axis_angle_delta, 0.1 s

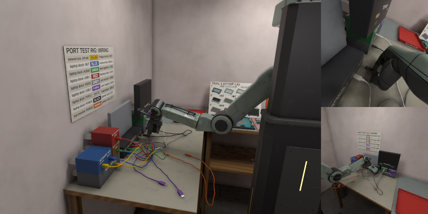R 283 665 18, -7 27 -96, 100 1 -7, 0, tips 22 46 129, 25 64 132, 9 55 75, -13 52 67. Base. Camera -871 313 545, 94 23 -27, 24 -97 1

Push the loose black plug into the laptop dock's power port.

position: 0.0 0.3 0.0; rotation: -0.04 0.01 1.00 0.4; thumb: 0.1 0.6 -0.3; index: 0.1 -0.6 -0.4; middle: 0.0 0.0 0.0; ring: 0.0 0.0 0.0
base: 0.0 0.0 0.0
